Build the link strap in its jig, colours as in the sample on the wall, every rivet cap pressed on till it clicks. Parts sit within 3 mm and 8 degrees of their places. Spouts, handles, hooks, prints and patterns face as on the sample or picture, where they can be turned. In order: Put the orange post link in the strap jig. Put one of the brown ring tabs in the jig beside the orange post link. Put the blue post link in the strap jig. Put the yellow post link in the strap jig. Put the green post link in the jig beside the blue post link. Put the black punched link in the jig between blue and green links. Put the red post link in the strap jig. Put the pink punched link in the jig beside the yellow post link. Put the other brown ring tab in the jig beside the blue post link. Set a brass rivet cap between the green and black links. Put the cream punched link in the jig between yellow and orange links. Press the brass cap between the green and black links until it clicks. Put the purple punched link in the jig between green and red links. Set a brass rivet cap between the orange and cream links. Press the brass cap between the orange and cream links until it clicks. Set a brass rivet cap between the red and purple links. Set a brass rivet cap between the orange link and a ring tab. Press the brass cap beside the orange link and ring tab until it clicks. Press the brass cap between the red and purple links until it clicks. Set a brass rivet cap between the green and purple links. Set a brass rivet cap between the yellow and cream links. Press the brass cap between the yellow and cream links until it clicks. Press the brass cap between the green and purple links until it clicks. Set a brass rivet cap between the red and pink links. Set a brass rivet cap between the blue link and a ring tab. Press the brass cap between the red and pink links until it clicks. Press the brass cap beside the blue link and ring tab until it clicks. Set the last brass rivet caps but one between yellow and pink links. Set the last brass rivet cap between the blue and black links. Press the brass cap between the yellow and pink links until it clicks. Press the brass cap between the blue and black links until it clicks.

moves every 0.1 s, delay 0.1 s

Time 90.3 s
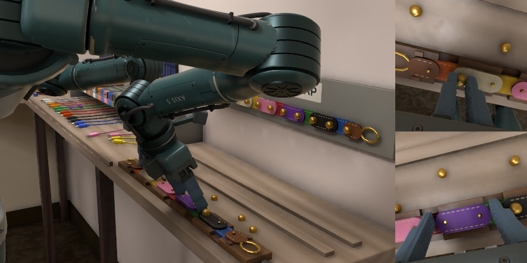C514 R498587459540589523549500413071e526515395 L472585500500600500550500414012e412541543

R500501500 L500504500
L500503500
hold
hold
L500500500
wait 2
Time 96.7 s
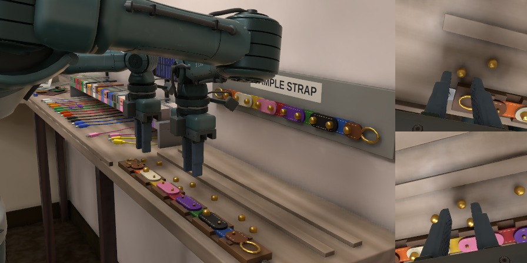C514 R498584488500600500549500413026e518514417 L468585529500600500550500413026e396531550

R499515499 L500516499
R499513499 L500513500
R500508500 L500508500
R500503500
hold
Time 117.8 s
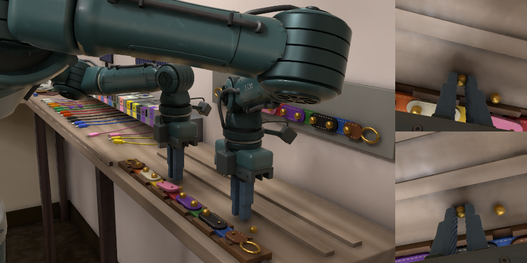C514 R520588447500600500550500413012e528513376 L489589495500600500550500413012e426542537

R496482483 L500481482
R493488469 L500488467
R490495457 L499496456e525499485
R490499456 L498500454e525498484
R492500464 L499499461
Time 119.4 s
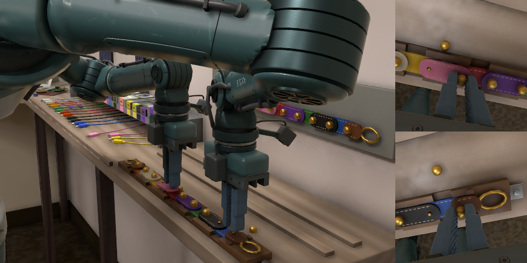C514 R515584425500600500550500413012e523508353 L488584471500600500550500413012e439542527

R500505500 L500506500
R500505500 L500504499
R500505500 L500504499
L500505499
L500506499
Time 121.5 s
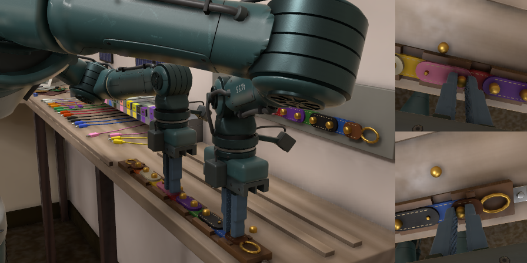C514 R515586425500600500550500413012e523509353 L488587471500600500550500413012e439543527

hold
R500501500500500500510 L500502500500500500510
R500501500500500500506 L500502500500500500506
hold
hold
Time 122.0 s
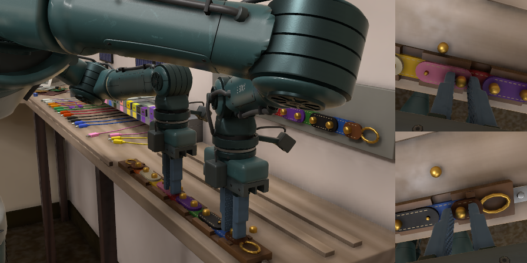C514 R515586425500600500550500413018e524510353 L488587471500600500550500413017e439543527

R500498500 L500499501
R500494499 L500494500
R500492498 L500490501
R502493496 L498491503
R504495495 L497495507
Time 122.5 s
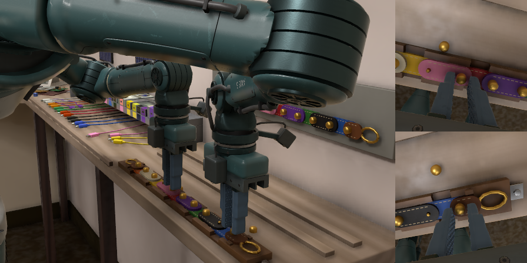C514 R515584424500600500550500413018e523509353 L488585471500600500550500413018e439542527

R505498493 L496498508
R505500494 L497500507
R503503496 L498503504
R501504499 L499506502
L499510501
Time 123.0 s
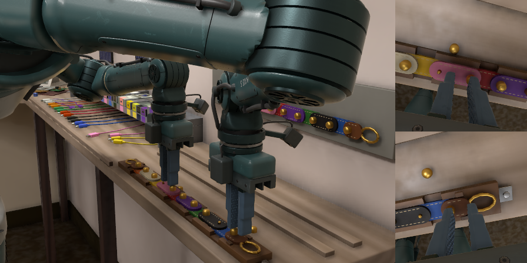C514 R517584422500600500550500413018e522508350 L487584474500600500550500413018e437542529

R500503500 L499513501
R500508500 L499518501
R501513500 L499521501
R501517499499500501500 L498521501
R501520499 L498521501
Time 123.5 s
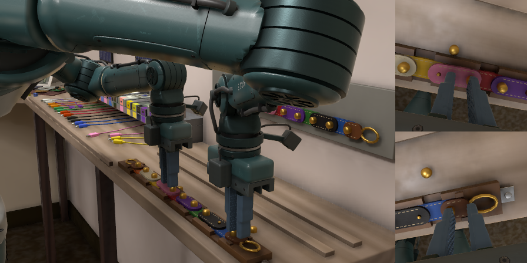C514 R516585422501600501550501413017e522509350 L487585474503600499550498413017e436542530

hold
R501520498
hold
hold
R502513498 L499514501
R502507499 L499507501
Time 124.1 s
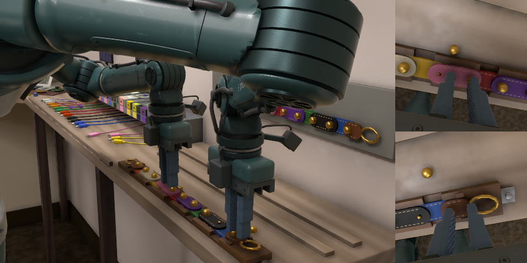C514 R516585422501600502550502413017e522509349 L487585474503600499550497413017e436542530

R502499500 L500499501
R503492502 L501493503
R507490512 L508490510
R510491523500500499508 L514492516501500500508
R514497530 L515498517
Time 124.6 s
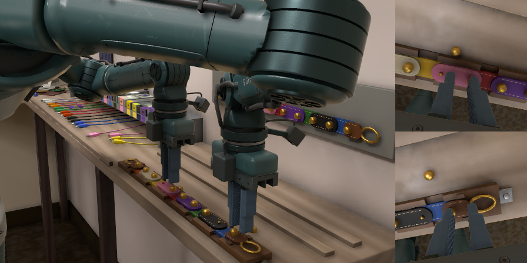C514 R518582425500600500550500413018e524508354 L489582477500600500550500413018e437540531

R515501531 L513502514
R511503523 L507502508
R505502512
R502501504
hold
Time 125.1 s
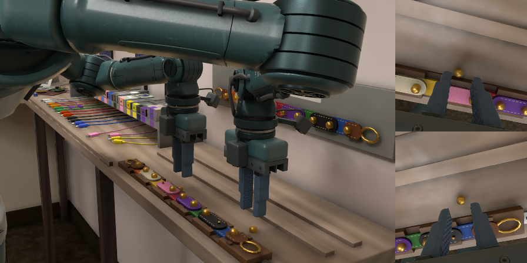C514 R523582436500600500550500413026e526509363 L493582482500600500550500413026e437539531

R500501501500500500500
hold
R500502500 L500501500
R500505499 L500504500
R500509499 L500509501
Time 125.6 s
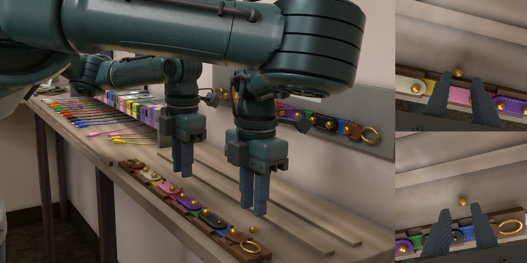C514 R524582436500600500550500413026e527509363 L493582482500600500550500413026e437539531

R500513499e500503502 L499514501
R500516499e500503503 L499516501
R500516500 L499516501
R500514499 L499514501
R500508499
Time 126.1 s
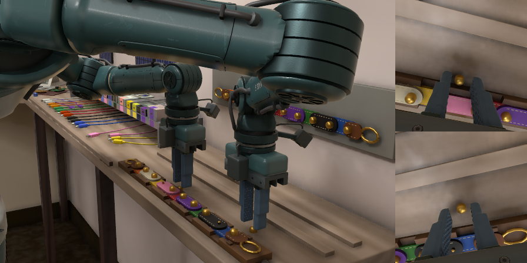C514 R524589436500600500550500413026e526512365 L493590482500600500550500413026e435542531

R500503500 L500503500
hold
hold
R501500500500500500474 L500500500500500500474
hold
R500500500
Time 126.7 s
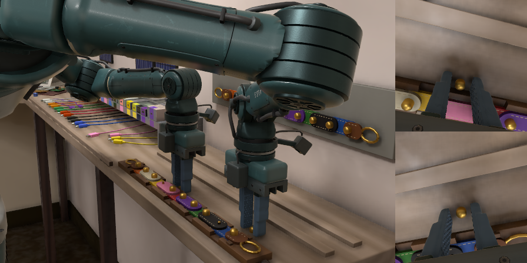C514 R524590436500600500550500413021e526512365 L493591482500600500550500413021e435542531

hold
hold
hold
R500499500 L500499500
R500491500 L500491500
R499483500 L499483500
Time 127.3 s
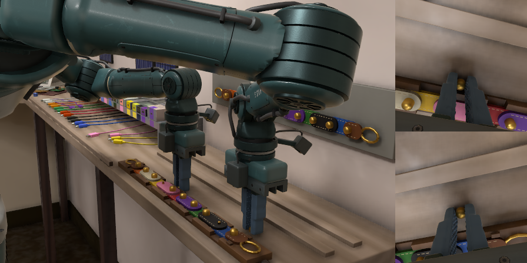C514 R524590436500600500550500413012e526512365 L493590482500600500550500413012e435542531

R493480499 L493480499
R483482498 L486481498e498493508
R473488497 L481488498
R467495496 L480496498
R473500497 L486500498
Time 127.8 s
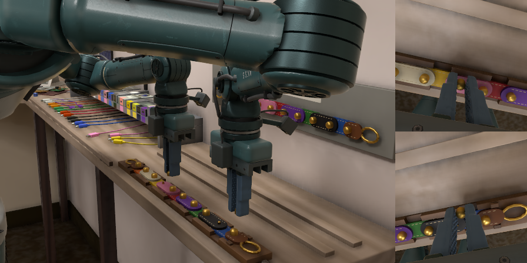C514 R514582435500600500550500413012e526509363 L486582481500600500550500413012e433540534

R483501498
R493500499
R498500500
hold
hold
R500503500 L500503500
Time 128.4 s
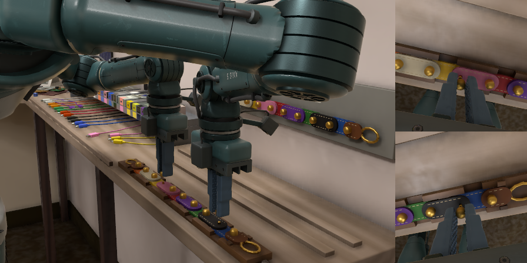C514 R509582434500600500550500413012e526510363 L484582481500600500550500413012e432540534

R500506500 L500505500
R500507500 L500507500
R500506501 L500507500
L500506500
R500502500 L500505501
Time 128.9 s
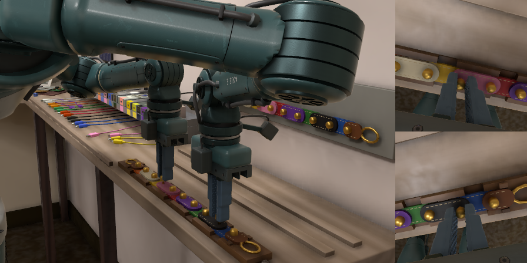C514 R509584434500600500550500413012e526511364 L484585481500600500550500413012e432541534

R500502500 L500505501
R500504500 L500505500
R500505500
R500505500
hold
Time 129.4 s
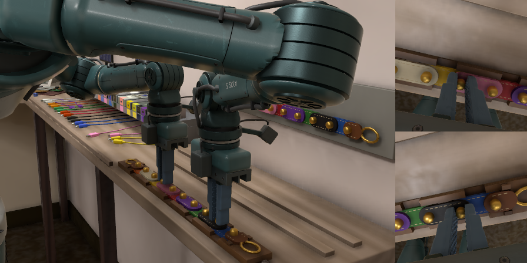C514 R509586434500600500550500413012e526512364 L484586481500600500550500413012e431541534

hold
R500500500 L500500500
hold
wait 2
R500500500500500500510 L500500500500500500510
R500500500500500500506 L500500500500500500506
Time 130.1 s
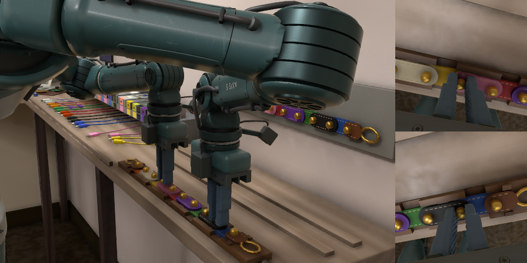C514 R509586434500600500550500413012e526512364 L484586481500600500550500413012e431541534

hold
hold
R500499500 L500499500
R500495500 L500495500
R501492499 L499492501
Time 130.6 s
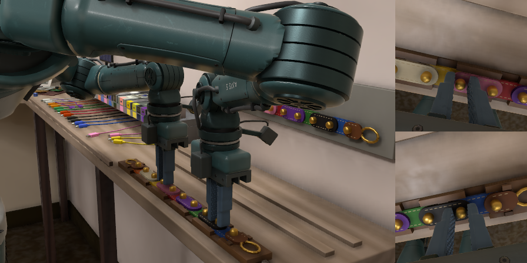C514 R509586434500600500550500413018e526512364 L484586481500600500550500413018e431541534

R503493497 L497493503
R504496494 L495496505
R504498492 L494498506
R504500493 L494500505
R502503496 L496503503
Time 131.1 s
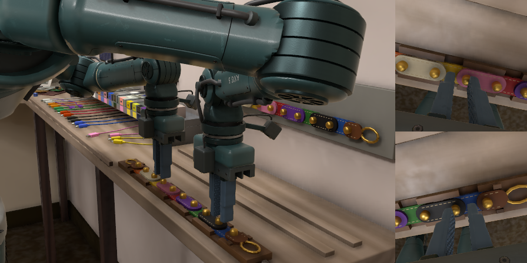C514 R511583432500600500550500413018e526510361 L482584483500600500550500413018e430540536

R501504499 L498506501
L500510500
R500503500 L500512500
R500508500 L499517501
R501513500 L499520501
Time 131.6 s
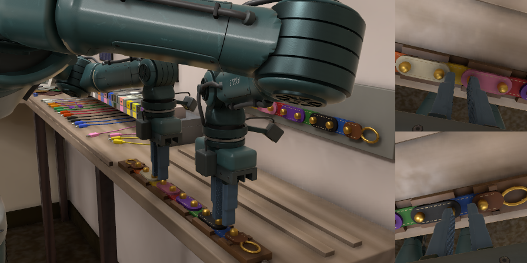C514 R511584431500600500550500413018e525510360 L481585484501600500550499413017e428541536

R501518499 L499520501
R501520499
R501520498 L499520501
hold
R501520498
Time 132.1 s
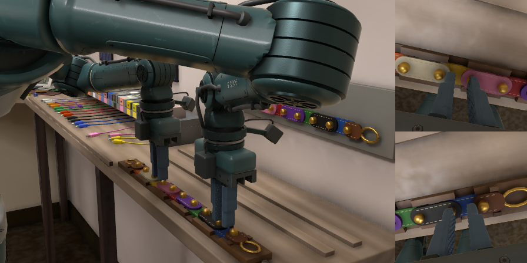C514 R511585431501600502550502413017e525511359 L482585484503600499549498413017e427541537

hold
R501519498 L499519501
R501515498 L499514501
R501510498 L499509501
R501503498 L499503501
R501495497 L498495501
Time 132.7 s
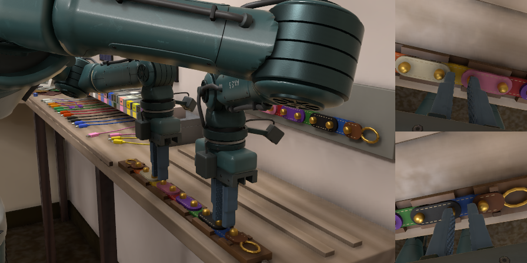C514 R511585431500600502550502413018e525511359 L481585484502600499550498413018e427541537

R500484496 L496484501e504490504
R496472493499500500540 L492472500501500501540e506478510
R491464486500500500540 L484464500501500500540e505465517
R489462481500500500540 L478461500500500500540e502460520
R488462479500500500537 L476461500500500500540e499461519
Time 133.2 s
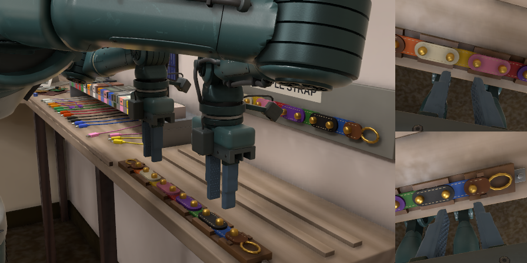C514 R509572427500600500550500413037e525506355 L477573484501600500550500413032e430533541

R489467482 L479466500500500501533e499467514
R493478488 L485477500e499477508
R496489494 L492488500e499487505
Le500494502
hold
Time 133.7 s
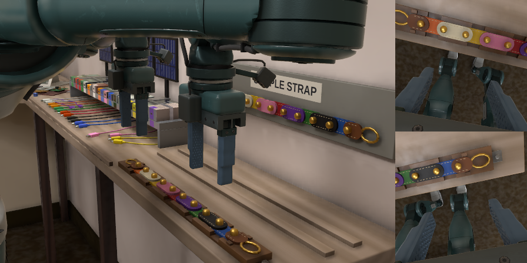C514 R505560420500600500550500413070e521500347 L468560484500600500550500413070e429518547

L500501499
hold
hold
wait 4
R500500499
hold
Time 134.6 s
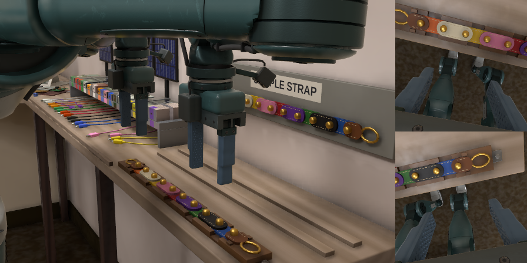C514 R505560420500600500550500413070e521500347 L468560484500600500550501413070e429518547

hold
hold
hold
hold
hold
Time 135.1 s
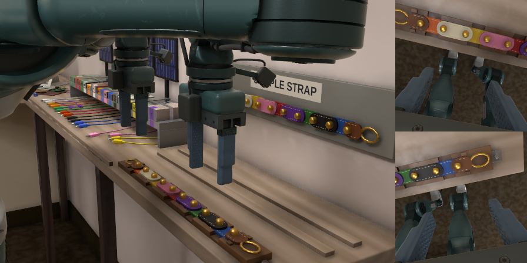C514 R505560420500600500550500413070e521500346 L468560484500600500550501413070e429518547

done
